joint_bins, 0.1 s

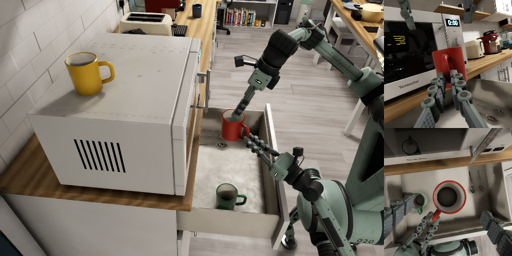R joints 122 14 -90 76 -81 102 81, 596 -18 1088, 32 -12 -94, -34 -94 0, 116. L joints 16 33 -27 134 -163 27 25, 555 27 981, 76 -62 18, -63 -77 1, 10. Torso joints 280. Camera 684 713 1631, 7 -74 -67, -99 -11 1

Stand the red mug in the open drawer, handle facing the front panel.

125 129 127 130 126 125 129 230 128 128 128 128 128 128 128 2 128
